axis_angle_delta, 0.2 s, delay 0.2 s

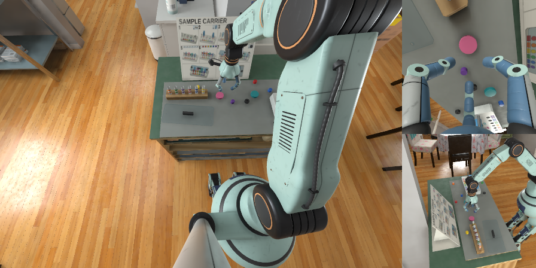R 517 54 925, -1 -2 -100, 58 -82 1, 54, tips 0 -35 147, 30 18 147, -30 18 147. Base. Camera 29 208 1493, 36 -2 -93, -4 -100 0

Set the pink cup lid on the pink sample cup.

position: 0.6 2.1 -4.4; rotation: 0.55 -0.69 0.47 0.8; gripper: 5.4; thumb: 0.0 0.0 0.0; index: 0.0 0.0 0.0; middle: 0.0 0.0 0.0
base: 0.0 0.0 0.0
